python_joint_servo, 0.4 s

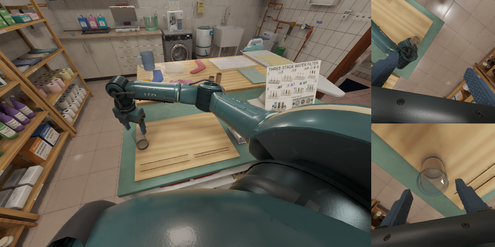R joints 73 18 -75 74 -108 94 106, 533 -74 139, 0 1 -100, -79 -61 -1, 72. L joints 149 3 -119 57 151 -107 47, 416 29 569, 0 0 -100, 0 100 0, 110. Torso joints 495. Base. Head -34 46. Camera 96 -45 564, 57 -39 -72, -57 -82 0
right.servo_j([1.280, 0.313, -1.312, 1.299, -1.880, 1.641, 1.851])
right.gripper.move(0.072)
left.servo_j([2.608, 0.052, -2.085, 0.991, 2.634, -1.869, 0.822])
left.gripper.move(0.110)
torso.move(0.495)
base.move(0.000, 0.000, 0.000)
head.move(-0.601, 0.800)

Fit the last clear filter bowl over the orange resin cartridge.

right.servo_j([1.260, 0.307, -1.324, 1.280, -1.894, 1.617, 1.841])
left.servo_j([2.607, 0.052, -2.085, 0.990, 2.633, -1.869, 0.821])
head.move(-0.598, 0.797)
